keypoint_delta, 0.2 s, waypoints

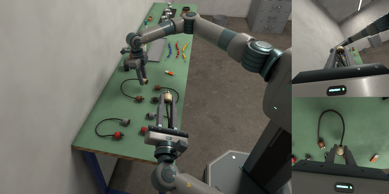R -35 761 946, 15 99 -8, 47 0 88, 31. L 61 495 509, 8 -22 97, 95 31 -1, 31. Camera 829, -2 69 73, 100 3 0

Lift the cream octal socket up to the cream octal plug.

R503436493500499501491502484 L523505504451490505470500492
